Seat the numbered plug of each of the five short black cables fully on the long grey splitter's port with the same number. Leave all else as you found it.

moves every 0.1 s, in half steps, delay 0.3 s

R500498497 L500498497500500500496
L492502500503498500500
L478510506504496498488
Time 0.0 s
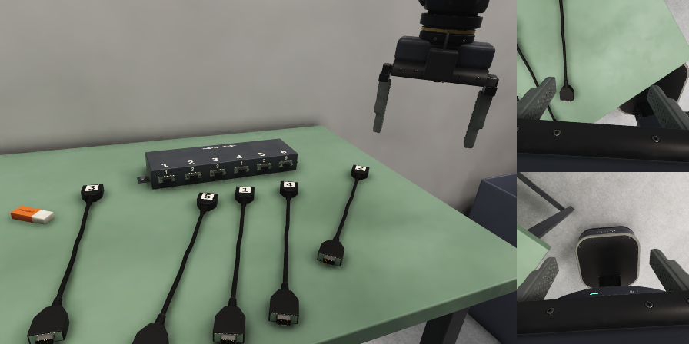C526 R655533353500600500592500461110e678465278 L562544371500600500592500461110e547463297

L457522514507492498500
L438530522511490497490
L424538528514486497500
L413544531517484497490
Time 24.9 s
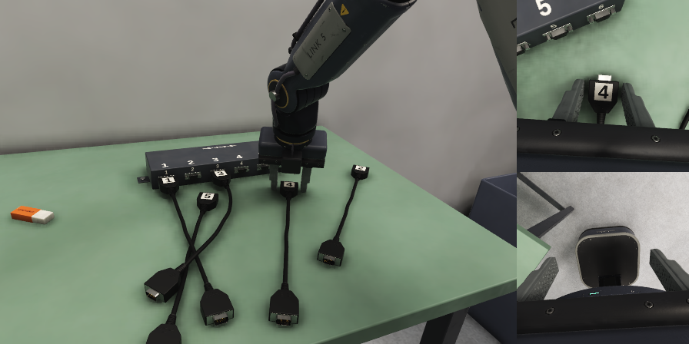C526 R655533353500600500592500461110e678465278 L520584402504593537600499491037e540477326

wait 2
L501482499
L499464499501498501500
L487454499501490501500
L473460502500482500500
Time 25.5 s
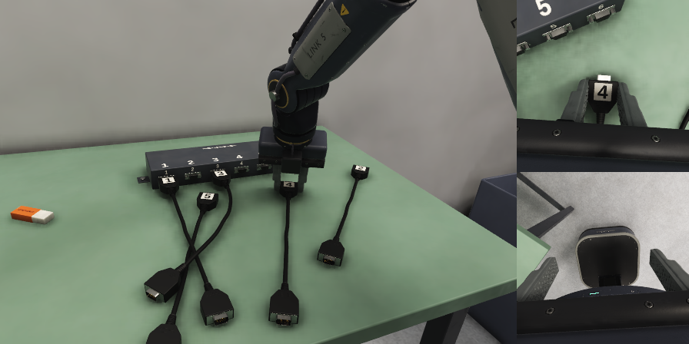C526 R655533353500600500592500461110e678465278 L520584402504593537600499491033e540477326

L461476504500472500500
L449488504500466500500
L446496504500464500500
L446500504500464500500
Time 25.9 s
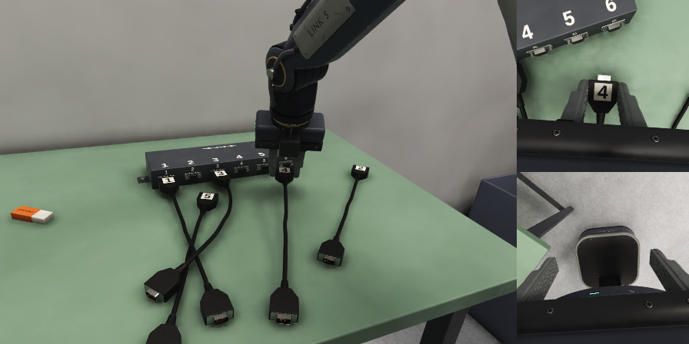C526 R655533352500600500592500461110e678465278 L516576403500593538600499500033e542474323

L453506506501466501500
L459512505501472501500
L473522505500482500500
L486526506
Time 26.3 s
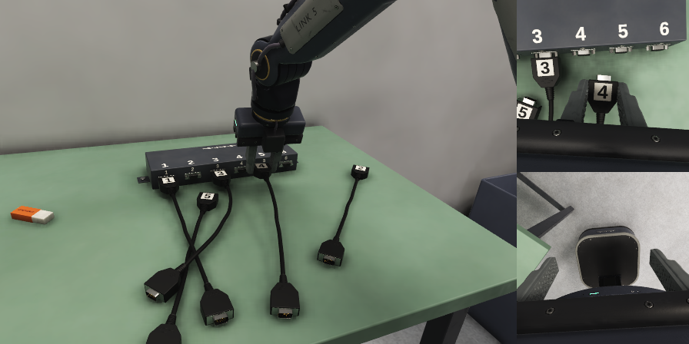C526 R655533353500600500592500461110e678465278 L505576404491593536597499526033e543476326

L496518504
L500504500501500501500
hold
hold
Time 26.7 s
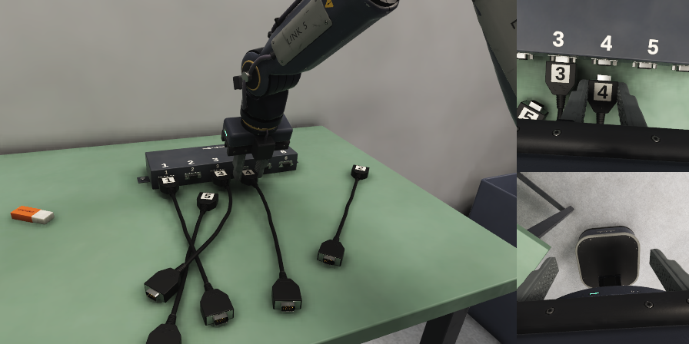C526 R655533353500600500592500461110e678465278 L500581406487593535593499537033e542480331

L500496500
L497496503499500499500
L496496507
L496498510
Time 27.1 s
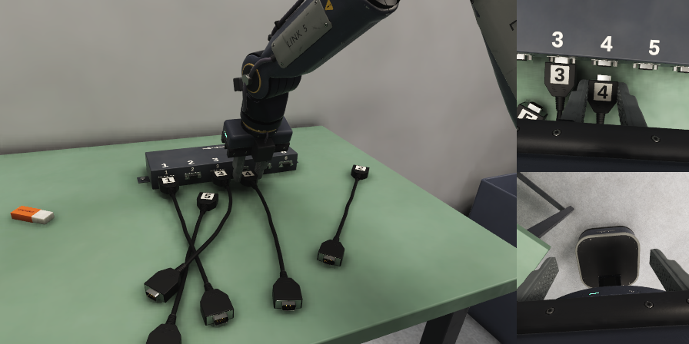C526 R655533353500600500592500461110e678465278 L500581406487592536593499537033e542480332

L496498510
L496498510
L496496513
L493496516
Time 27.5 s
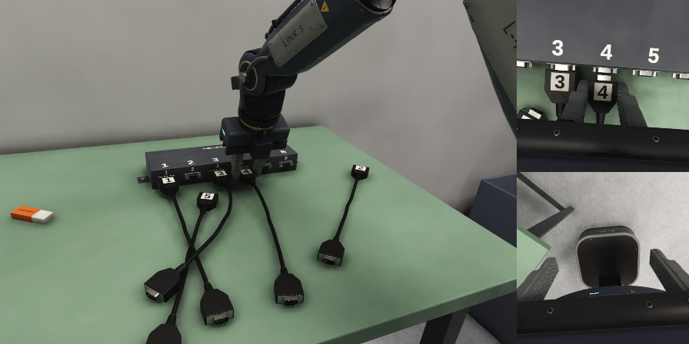C526 R655533353500600500592500461110e678465278 L499581408487593535593499537033e542481333

L493496519
L493496519
L495496514
L499496504
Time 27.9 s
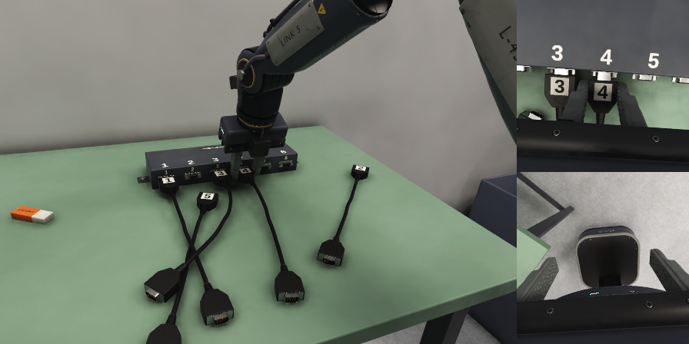C526 R655533352500600500592500461110e678465278 L498581409488594533593499537033e542483335

L500496497
L503496494
L503496494
L503496494
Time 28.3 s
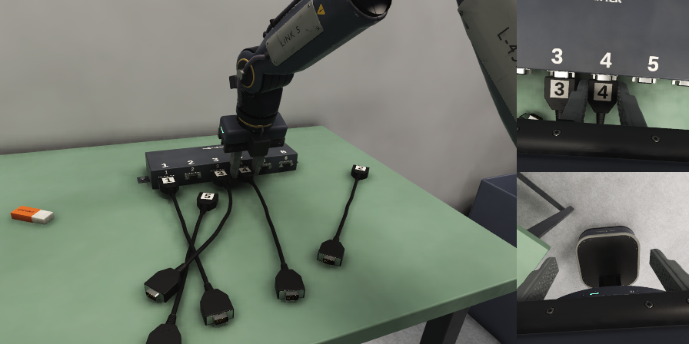C526 R655533353500600500592500461110e678465278 L498581410487593534593499537033e542483335

hold
hold
L503496494500500500510
L503496494500500500506
hold
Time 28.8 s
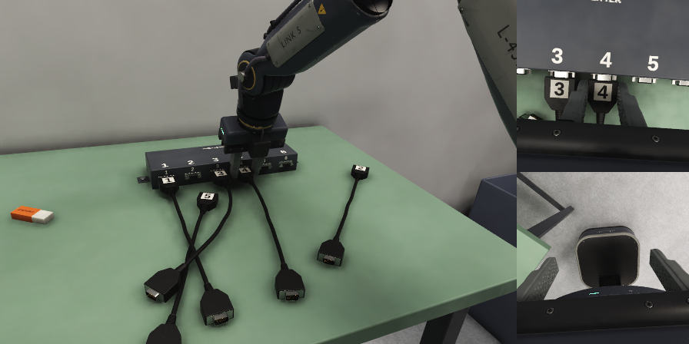C526 R655533353500600500592500461110e678465278 L498581410487593535593499537033e542482334

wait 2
L501496496
L500496497
L501482496
L503464494
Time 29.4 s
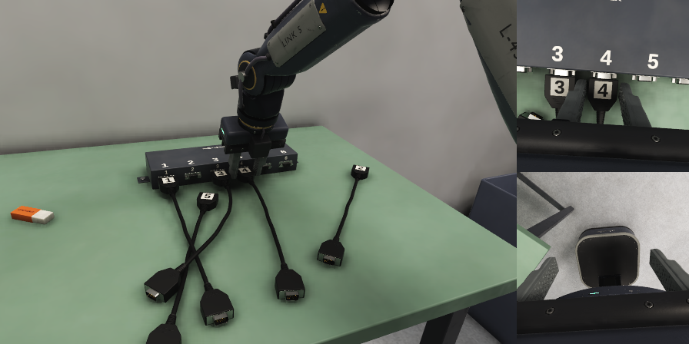C526 R655533352500600500592500461110e678465278 L498581409487593535593499537039e542482334

L503460491
L500466486500504500500
L488480475500512500500
L476494461500520500500
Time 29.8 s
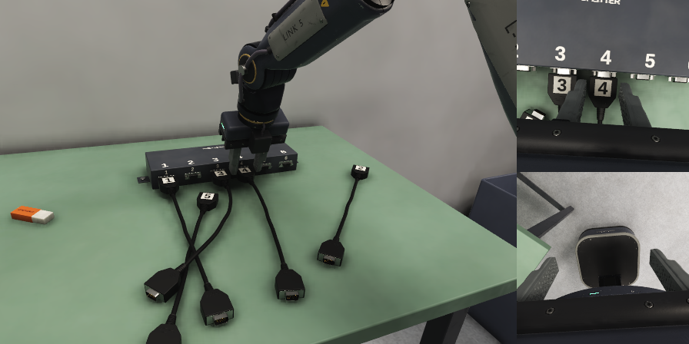C526 R655533353500600500592500461110e678465278 L498577409487593535593499537039e542480332

L467504450500526500500
L464504444500530500500
L461504442501532501500
L463504443501532501500
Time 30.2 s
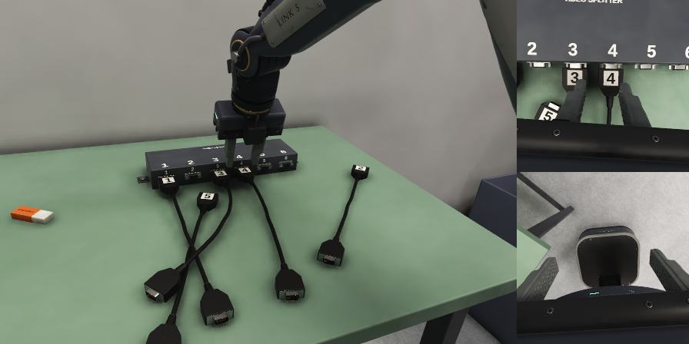C526 R655533353500600500592500461110e678465278 L496573404490593536596499529039e540478327

L467504450500530500500
L472504457500524500500
L479502467499518501500
L487500476500512500500
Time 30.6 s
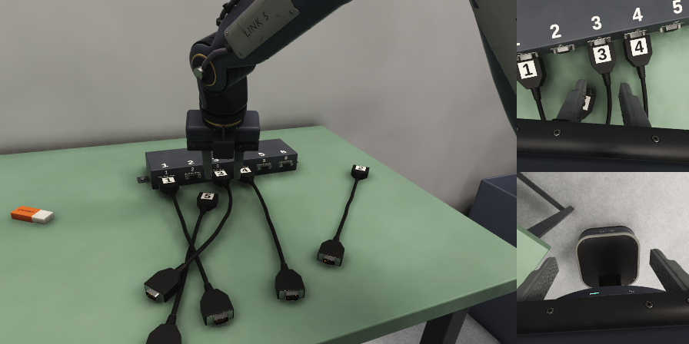C526 R655533353500600500592500461110e678465278 L488575392497593538600500507039e533477321

L493500487500506500500
L497500494500502500500
L501498499
hold
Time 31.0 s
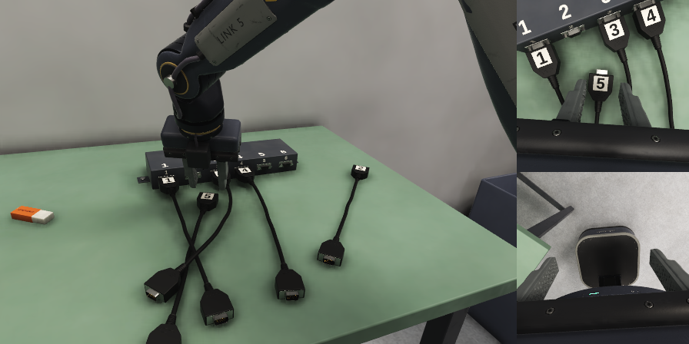C526 R655533353500600500592500461110e678465278 L483575386503593538600500493039e530478318

L501500499
L502514504
L502530507
L502536504
L500532500
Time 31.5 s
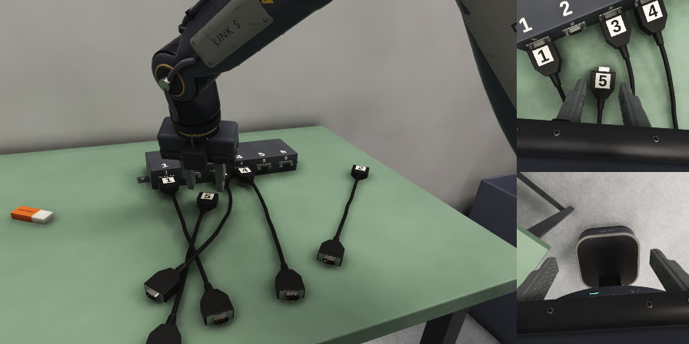C526 R655533353500600500592500461110e678465278 L483576385503593537600500492039e529478318

L501518499
L503506497
hold
L500498497500500500483
